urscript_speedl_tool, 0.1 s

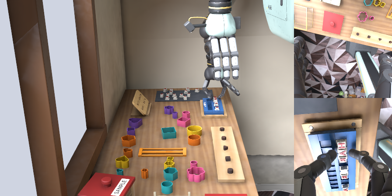R 288 677 1897, 5 100 -2, 100 -5 -8, 20, tips 0 -20 145, 23 101 131, 0 18 147, -23 102 130. L 183 317 1127, 0 100 0, -8 0 100, 126, tips 0 76 145, 23 -74 147, 0 -74 147, -23 -74 147. Base. Camera 726, -2 33 94, 100 5 0

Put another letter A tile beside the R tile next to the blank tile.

speedl(in_tool([0.006, 0.002, -0.063, 0.00, 0.00, 0.00]), a=5) # right
rq_move(213) # right
set_thumb([0.000, 0.000, 0.000]) # right
set_index([0.000, 0.000, 0.000]) # right
set_middle([0.000, 0.000, 0.000]) # right
set_ring([0.000, 0.000, 0.000]) # right
speedl(in_tool([0.000, 0.000, 0.000, 0.00, 0.00, 0.00]), a=5) # left
rq_move(0) # left
set_thumb([0.000, 0.000, 0.000]) # left
set_index([0.000, 0.000, 0.000]) # left
set_middle([0.000, 0.000, 0.000]) # left
set_ring([0.000, 0.000, 0.000]) # left
set_base([0.000, 0.000, 0.00])
